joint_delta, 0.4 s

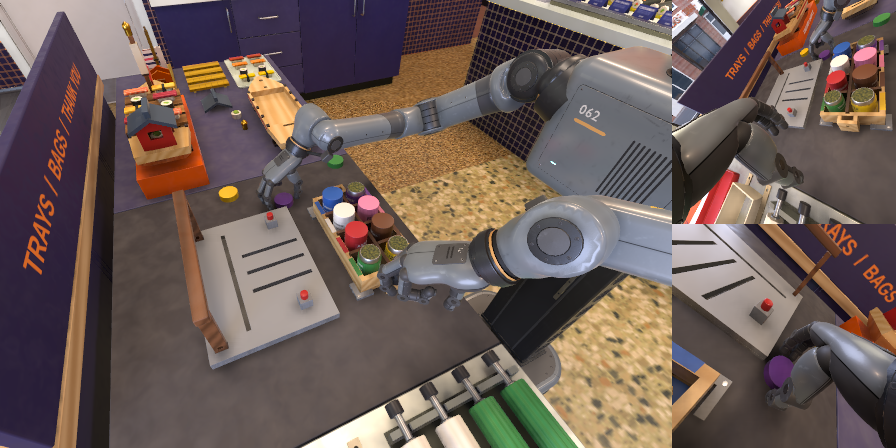R joints 10 49 -4 98 44 -65 11, 596 -436 16, 0 0 -100, 100 3 0, 61, tips 17 8 123, 27 86 125, 6 85 124, -13 40 67. L joints 102 73 -96 129 80 -40 38, 520 39 191, 0 0 -100, -68 73 0, 68, tips 16 -4 124, 27 -88 125, 6 -89 124, -13 -40 66. Torso joints 644. Base. Camera 751 222 620, -30 -62 -73, -91 43 1

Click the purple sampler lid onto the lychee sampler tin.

R499499500499499502499487t500506500i500492500m500492500r500500500 L500499500499500500500501t500500500i500500500m500500500r500500499 B500500500
